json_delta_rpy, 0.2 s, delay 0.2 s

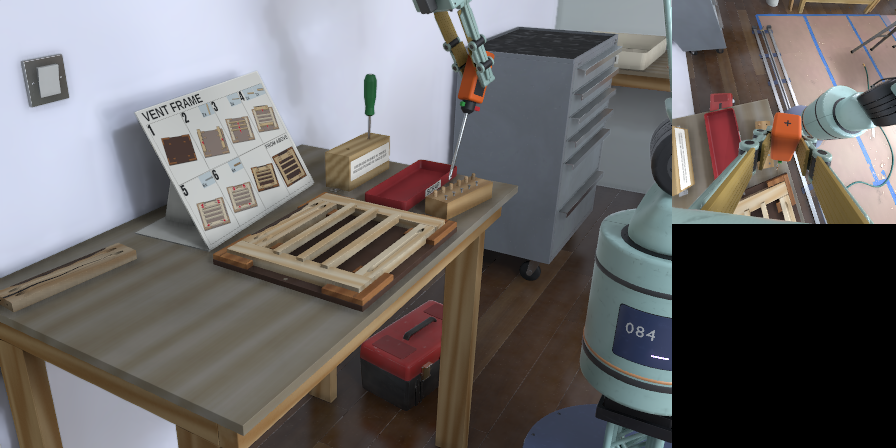R 39 -437 310, -30 30 -90, 43 89 16, 41. Camera 1458 133 627, -77 -50 -40, -54 84 -1

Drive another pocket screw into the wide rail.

{"arm": {"position": {"x": -14.4, "y": 0.9, "z": 1.7}, "rotation": {"roll": 0.5, "pitch": 7.3, "yaw": -1.0}, "grip": 0.18}}
